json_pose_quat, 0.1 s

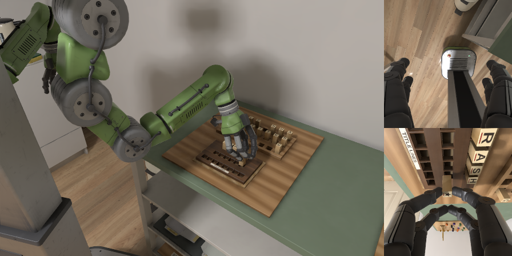R 279 -517 81, -20 -44 -88, 91 -42 0, 12, tips 18 -15 147, 18 13 147, -18 6 146, -18 -6 146. L 359 148 192, 0 0 -100, 0 -100 0, 126, tips 18 74 147, 18 -74 147, -18 -74 147, -18 74 147. Base. Camera -405 -518 665, 79 21 -58, 24 -97 -2
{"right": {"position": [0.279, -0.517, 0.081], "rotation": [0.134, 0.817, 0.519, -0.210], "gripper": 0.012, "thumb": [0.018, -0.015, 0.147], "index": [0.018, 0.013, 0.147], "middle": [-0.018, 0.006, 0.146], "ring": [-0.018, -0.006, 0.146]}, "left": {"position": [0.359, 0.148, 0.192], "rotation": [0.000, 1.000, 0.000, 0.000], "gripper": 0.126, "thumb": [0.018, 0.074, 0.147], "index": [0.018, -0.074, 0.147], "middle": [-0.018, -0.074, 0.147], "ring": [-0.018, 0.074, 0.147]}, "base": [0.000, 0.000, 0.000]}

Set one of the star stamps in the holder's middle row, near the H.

{"right": {"position": [0.281, -0.518, 0.078], "gripper": 0.000, "thumb": [0.018, -0.008, 0.144], "index": [0.018, 0.003, 0.143], "middle": [-0.018, -0.002, 0.143], "ring": [-0.018, 0.001, 0.142]}, "left": {"rotation": [0.001, 1.000, 0.000, 0.000]}}
